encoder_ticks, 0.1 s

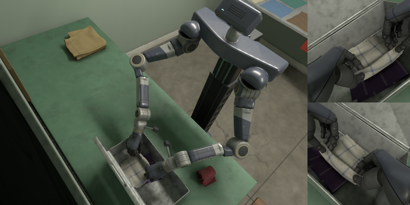R joints 18 68 -104 66 49 -31 62, 589 27 850, -5 29 -96, 97 25 2, 4, tips 16 39 123, 21 58 125, 4 58 125, -13 60 121, -28 59 109. L joints 43 46 -74 71 52 -48 10, 595 148 851, -5 -25 -97, -97 24 -1, 6, tips 16 -39 123, 21 -59 125, 4 -60 125, -12 -59 121, -28 -61 109. Torso joints 635. Base. Camera 934 405 2041, -43 -41 -80, -77 63 10
2251,2818,863,2801,2606,1690,2757,4,16,39,123,21,58,125,4,58,125,-13,60,121,-28,59,109,2536,2574,1206,2857,2644,1499,2166,6,16,-39,123,21,-59,125,4,-60,125,-12,-59,121,-28,-61,109,635,0,0,2048

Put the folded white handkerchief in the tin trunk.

2251,2824,858,2806,2626,1685,2754,19,15,29,124,21,64,126,4,64,126,-13,64,122,-28,66,109,2536,2576,1206,2860,2651,1487,2168,20,14,-29,124,21,-64,125,4,-65,125,-12,-65,121,-28,-67,109,635,0,0,2048
